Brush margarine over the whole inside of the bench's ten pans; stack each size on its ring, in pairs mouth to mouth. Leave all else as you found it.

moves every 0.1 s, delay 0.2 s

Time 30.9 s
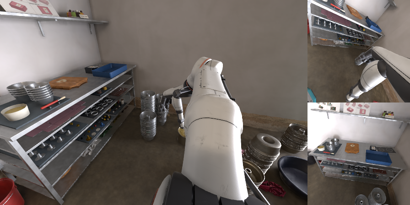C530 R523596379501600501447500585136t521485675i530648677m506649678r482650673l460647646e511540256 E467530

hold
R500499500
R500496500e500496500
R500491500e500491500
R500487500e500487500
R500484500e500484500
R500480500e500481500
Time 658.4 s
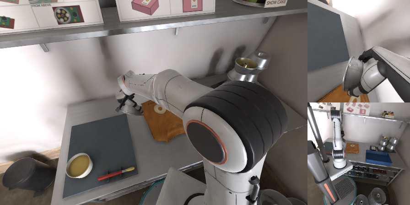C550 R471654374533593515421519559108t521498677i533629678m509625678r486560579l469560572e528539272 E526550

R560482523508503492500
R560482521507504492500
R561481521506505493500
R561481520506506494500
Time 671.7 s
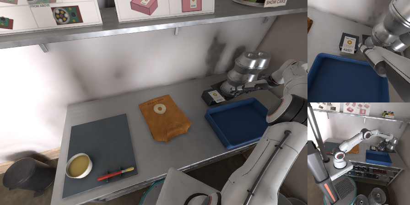C550 R650661381483591462501538592025t579647606i537697645m506691666r475705639l444675621e598573296 E526550

R501518504
R501518503
R501518503
R500517502
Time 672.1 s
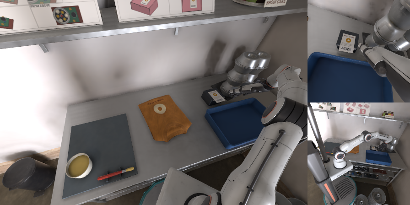C550 R651669383483591462501538592025t579647606i537697645m506691666r475705639l444675621e600580299 E526550

R500509500
R500502499
hold
hold
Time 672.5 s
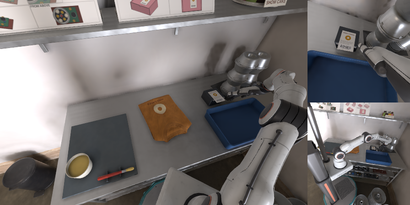C550 R651676384483591462501538592025t579647606i537697645m506691666r475705639l444675621e601583300 E526550

hold
R500502500502502501500
R500505502503503501500
R501507502504504501500
R500507502504504502500
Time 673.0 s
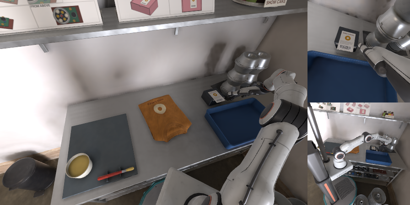C550 R652676384482592464502537593025t579647606i537697645m506691666r475705639l444675621e601583300 E526550

R501507501504504502500
R501506502504503501500
R501504503503502501500
R501503503502502501500
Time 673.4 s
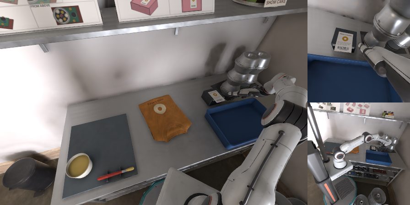C550 R652680386478593470507532594025t579647606i537697645m506691666r475705639l444675621e602583299 E526550

R501502504
R500500505501501500500
R499500506501501500500
R499501506502501499500
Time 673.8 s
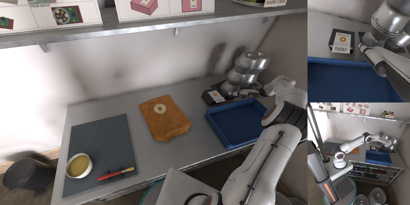C550 R652681388476593473509530595025t579647606i537697645m506691666r475705639l444675621e603584299 E526550

R499501505502502499500
R498500504502503499500
R497500504503503499500
R496500504
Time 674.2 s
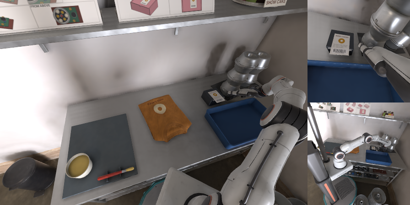C550 R652682391476594475511528595025t579647606i537696647m506690666r475705639l444675621e603585300 E526550

R497501504502502500500
R497501504502503499500m500501500
R497501504502503499500
R497500505503503499500
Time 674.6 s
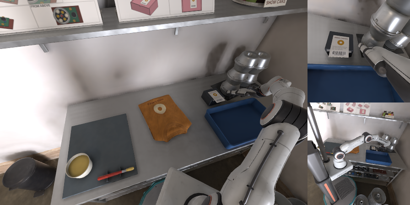C550 R651683393476595479514525596024t579647606i538696647m506690666r475705639l444675621e602583300 E526550

R497501504
R497500502502502499500
hold
R499498500
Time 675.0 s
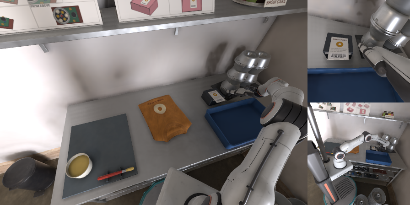C550 R650684395476595482518523596025t579647606i537696647m506691666r475705639l444675621e601582300 E526550

hold
hold
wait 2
R500499502501501500500
R499500505501502499500
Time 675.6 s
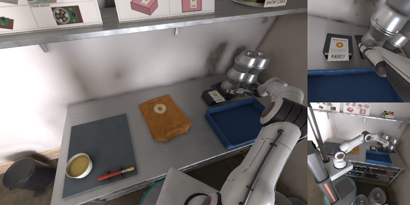C550 R649684396476596483519522596025t579647606i537696647m506691666r475705639l444675621e600581300 E526550

R498500506501503499500m500499500
R497500506501503499500
R497500506502503499500
R497500507502503498500m500501500
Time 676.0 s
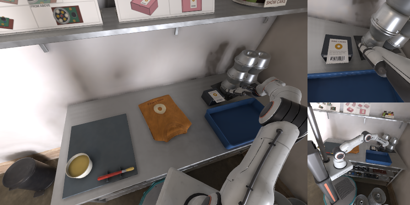C550 R649685398476596484522521595024t579647606i538696647m506690666r475705639l444675621e600581300 E526550

R497500507
R497500507501502499500
R498500507501503499500
R498499506501503499500
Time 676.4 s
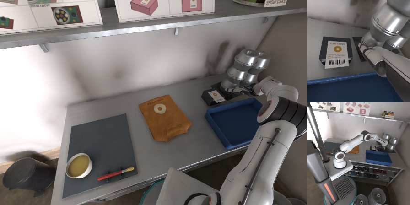C550 R648685401478597486525519595025t579647606i538696647m506691666r475705639l444675621e598581301 E526550

R498500506501502499500
R498500506501502498500
R498499506
R498499505500501499500
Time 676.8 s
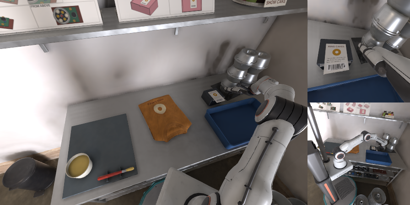C550 R647686404478597488530518594025t579647606i538696647m506691666r475705639l444675621e597581302 E526550

hold
hold
hold
R498496491
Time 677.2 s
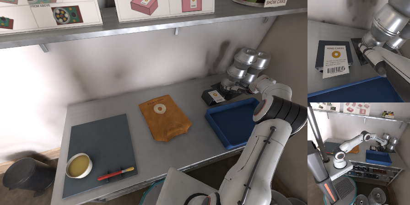C550 R647686406479597488531518593025t579647606i538696647m506691666r475705639l444675621e597582303 E526550

R496492482
R496484479
R496479481
R496476483
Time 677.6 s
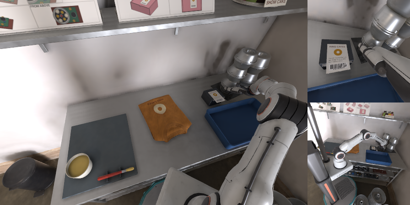C550 R646684401480597489531517593025t579647606i537697646m506691666r475705639l444675621e596577301 E526550

R495475482
R493471477
R492467472
R490463466
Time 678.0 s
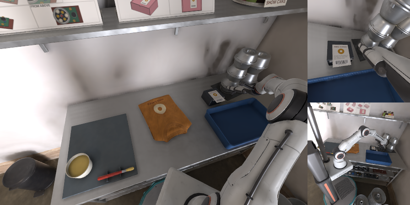C550 R644674394480597489531517594025t579647606i537697646m506691666r475705639l444675621e593567295 E526550

R487461461499500501500
R484462457
R483465455
R481471455
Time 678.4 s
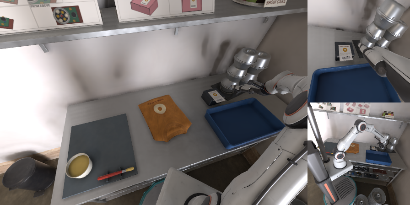C550 R639658379480597490532516593025t579647606i537697645m506691666r475705639l444675621e586552283 E526550

R481475456
R484480463
R488484472
R493491484
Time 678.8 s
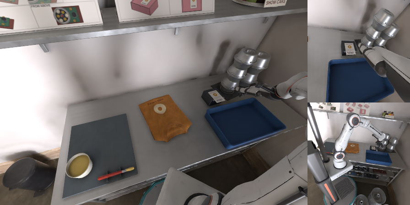C550 R632646361480598491532516593025t579647606i537697645m506691666r475705639l444675621e574539267 E526550

hold
R500500499
hold
hold
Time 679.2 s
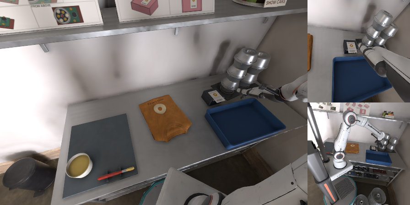C550 R629643355480597489532517593025t579647606i537697645m506691666r475705639l444675621e570536261 E526550

hold
hold
hold
hold
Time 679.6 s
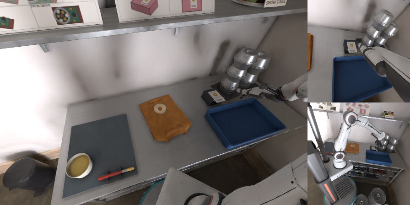C550 R629643355479597489531518593025t579647606i537697645m506691666r475705639l444675621e570537262 E526550

hold
hold
hold
hold
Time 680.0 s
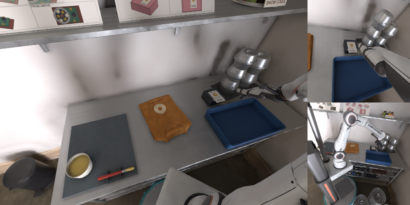C550 R629643355479597489531518593025t579647606i537697645m506691666r475705639l444675621e570537262 E526550

done
